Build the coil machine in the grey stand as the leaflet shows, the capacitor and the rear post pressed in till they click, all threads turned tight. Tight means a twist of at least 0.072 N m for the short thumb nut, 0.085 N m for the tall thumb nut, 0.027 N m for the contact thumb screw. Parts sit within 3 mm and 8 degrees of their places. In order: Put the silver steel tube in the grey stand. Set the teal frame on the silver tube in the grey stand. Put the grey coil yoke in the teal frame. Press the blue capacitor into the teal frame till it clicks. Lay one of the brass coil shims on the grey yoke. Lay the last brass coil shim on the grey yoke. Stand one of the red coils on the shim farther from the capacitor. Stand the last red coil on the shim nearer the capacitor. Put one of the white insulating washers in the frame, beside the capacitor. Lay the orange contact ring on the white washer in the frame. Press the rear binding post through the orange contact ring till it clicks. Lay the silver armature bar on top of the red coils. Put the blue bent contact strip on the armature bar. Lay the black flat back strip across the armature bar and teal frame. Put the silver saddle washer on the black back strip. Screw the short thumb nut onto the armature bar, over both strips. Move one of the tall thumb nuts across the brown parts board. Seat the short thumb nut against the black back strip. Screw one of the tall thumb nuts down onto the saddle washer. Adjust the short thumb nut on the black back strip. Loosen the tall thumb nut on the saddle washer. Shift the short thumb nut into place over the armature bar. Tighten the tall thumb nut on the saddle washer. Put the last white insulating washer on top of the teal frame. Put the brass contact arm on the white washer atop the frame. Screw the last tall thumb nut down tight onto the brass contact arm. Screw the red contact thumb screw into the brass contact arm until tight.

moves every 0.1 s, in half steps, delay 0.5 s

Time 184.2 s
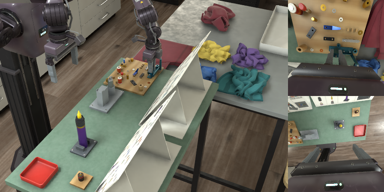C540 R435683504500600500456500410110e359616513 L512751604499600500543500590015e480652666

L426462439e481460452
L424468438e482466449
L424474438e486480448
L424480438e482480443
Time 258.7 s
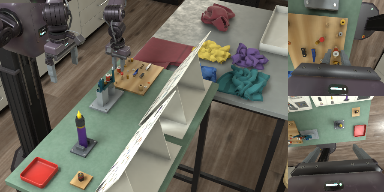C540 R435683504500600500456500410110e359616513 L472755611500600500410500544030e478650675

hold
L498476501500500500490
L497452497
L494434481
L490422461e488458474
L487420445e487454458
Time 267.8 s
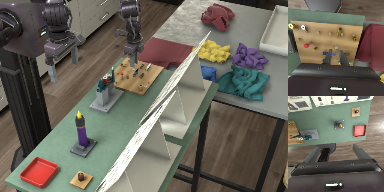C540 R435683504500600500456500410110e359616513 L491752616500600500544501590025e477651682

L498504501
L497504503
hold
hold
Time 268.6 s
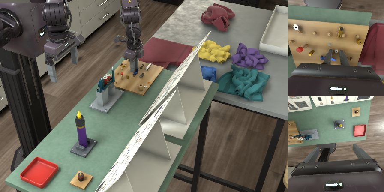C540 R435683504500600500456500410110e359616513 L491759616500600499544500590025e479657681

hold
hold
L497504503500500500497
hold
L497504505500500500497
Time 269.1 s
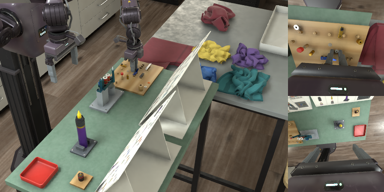C540 R435683504500600500456500410110e360616513 L491759615500600500544500590016e479657681

hold
hold
hold
hold
hold
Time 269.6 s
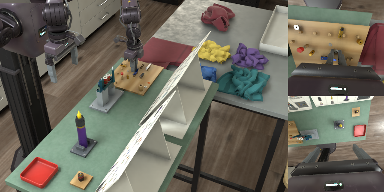C540 R435683504500600500456500410110e360616513 L491759615500600499544500590013e479657681

L499500503
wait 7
L498500501500500500497
L499500503
L499502503
hold
hold
hold
hold
hold
L499496503
L499478503
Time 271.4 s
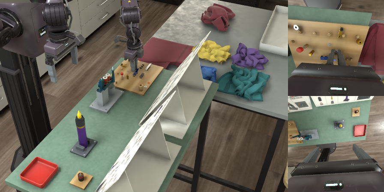C540 R435683504500600500456500410110e360616513 L491759616500600500544500590011e479657681

L497454499500502500500
L493428490500510500500
L486414481500520500500
L478412465502532499500
L471418448502540499500e491444452
L466428437501546502500e485432440
L464438432501550502500e484442436
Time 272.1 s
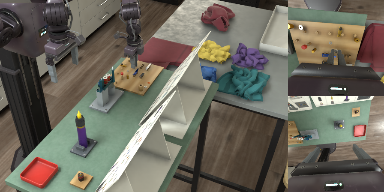C540 R435683504500600500456500410110e360616513 L491753616500600500545500589011e478655683

L463446430500552500500e488458435
L462454432500552500500e488468437
L462460432500552500500e486472435
L461466430498552501500e483476434
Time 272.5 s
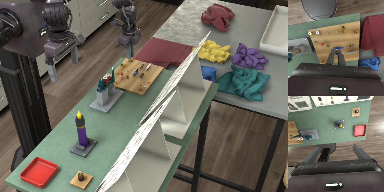C540 R435683504500600500456500410110e360616513 L486734606500600500567500574011e475645678

L461470428498550501500e480478431
L460474427500550500500
L459478423500552500500
L456482421498552501500
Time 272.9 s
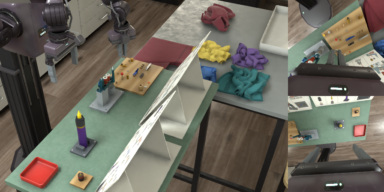C540 R435683504500600500456500410110e360616513 L478723591500600501591499542011e472634664

L455490416498550501500
L455502416500546500500
L458520425500538500500
L466534437498528501500
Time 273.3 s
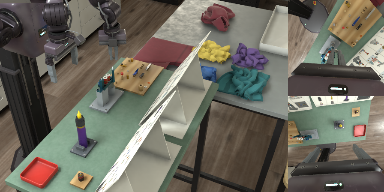C540 R435683504500600500456500410110e359616513 L469716574500600501600500504011e467629649

L480546464498516501500
L492552488498508501500
L498544501
L499530504
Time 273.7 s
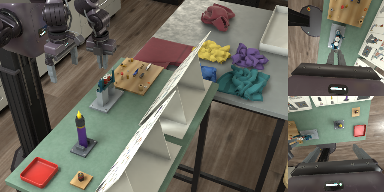C540 R435683504500600500456500410110e360616513 L459716555500600501594500467011e459628631

L497514503
L497502503
hold
hold
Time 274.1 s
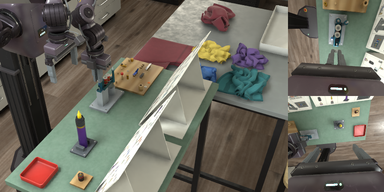C540 R435683504500600500456500410110e360616513 L456726547500600500590500456011e457633621

hold
hold
L499500504
L500500506
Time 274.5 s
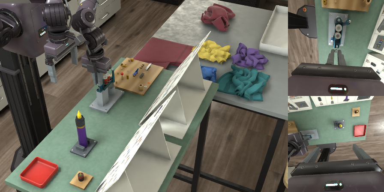C540 R435683504500600500456500410110e359616513 L456729547500600500590500456011e458635620

hold
hold
L499498503
L499500503
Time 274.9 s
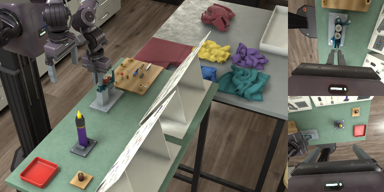C540 R435683504500600500456500410110e360616513 L456729547500600500590500456011e458635620

L499506503
L499510503
L499510503
L499510503
L499510504
L499510504
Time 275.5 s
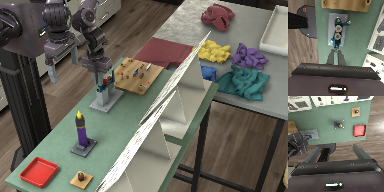C540 R435683504500600500456500410110e360616513 L456729548500600500590500456011e458635620

L499510503
L499510503
L501508502
L501506502
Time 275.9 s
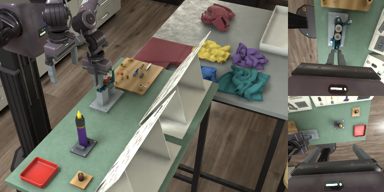C540 R435683504500600500456500410110e360616513 L456732547500600500590500456011e459636620

L499504503
L499498503
hold
hold
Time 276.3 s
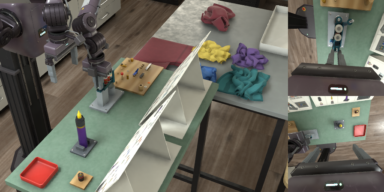C540 R435683504500600500456500410110e360616513 L456734548500600500590500456011e459638619

hold
hold
hold
L499498504
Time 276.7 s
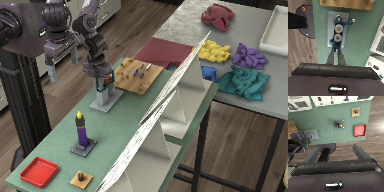C540 R435683504500600500456500410110e360616513 L456735548500600500590500456011e459638619

L499496504
L499496504
L497500505
L497504505
L499504503
L499506504
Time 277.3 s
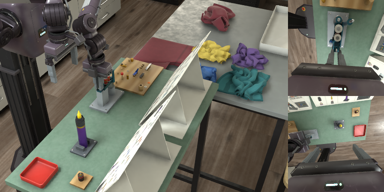C540 R435683504500600500456500410110e360616513 L456735548500600500590500456011e459638619

L499508504
L499506504
L499506503
L499504503
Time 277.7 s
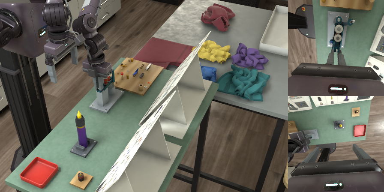C540 R435683504500600500456500410110e360616513 L456735548500600500590500456011e460638619

L499502503
hold
L499500504
hold
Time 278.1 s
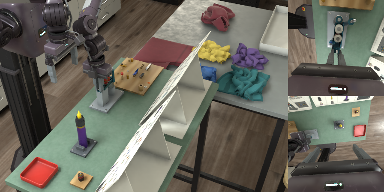C540 R435683504500600500456500410110e360616513 L456737548500600500590500456011e460639619

hold
L499498503499500498508
hold
hold
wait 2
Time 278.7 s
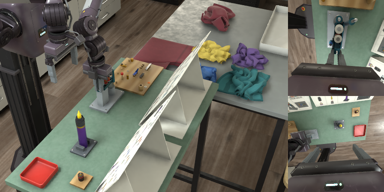C540 R435683504500600500456500410110e360616513 L456738548500600500590500456011e460639619

hold
L499494504
L499474504
L499452503
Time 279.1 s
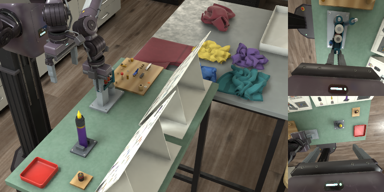C540 R435683504500600500456500410110e360616513 L456737548500600500590499456012e460639619

L499432503
L504422507502500499505
L521428519
L541444535
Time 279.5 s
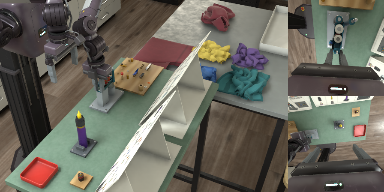C540 R435683504500600500456500410110e360616513 L456737548501600500590499456019e460639619

L563464554
L577482564
L580498567
L579508565
